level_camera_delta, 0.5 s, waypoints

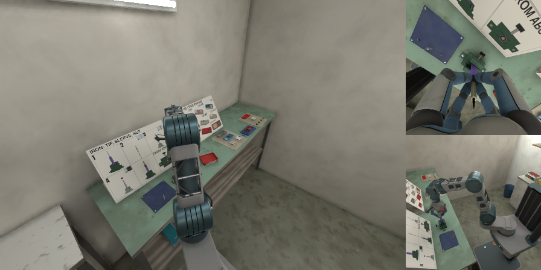R -135 587 637, 0 100 0, 73 0 69, 13, tips 0 -17 156, 17 0 157, 0 16 158, -15 0 157. Base. Camera 734, 0 56 83, 100 0 0

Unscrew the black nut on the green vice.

R499500499500375499487t500522487i464500474m500464473r534500475 B500500500
